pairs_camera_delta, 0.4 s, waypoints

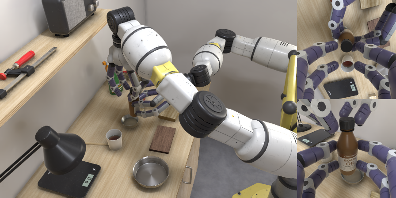R -59 24 1391, -92 40 -5, -29 -58 76, 43, tips 30 -32 233, 29 36 234, -29 36 234, -29 -31 233. L -88 -35 1314, 4 78 62, 81 34 -48, 42, tips 29 34 235, 29 -34 235, -29 -34 235, -29 33 235. Camera 1017, -4 -78 -62

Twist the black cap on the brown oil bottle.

R: position x=+0 y=+0 z=+0 grip=-15 thumb thumb_x=+0 thumb_y=+34 thumb_z=-14 index index_x=+0 index_y=-51 index_z=-23 middle middle_x=+0 middle_y=-50 middle_z=-22 ring ring_x=+0 ring_y=+49 ring_z=-23 | L: position x=+0 y=+0 z=+0 grip=-13 thumb thumb_x=+0 thumb_y=-12 thumb_z=+0 index index_x=+0 index_y=+12 index_z=+0 middle middle_x=+0 middle_y=+12 middle_z=+0 ring ring_x=+0 ring_y=-12 ring_z=+0
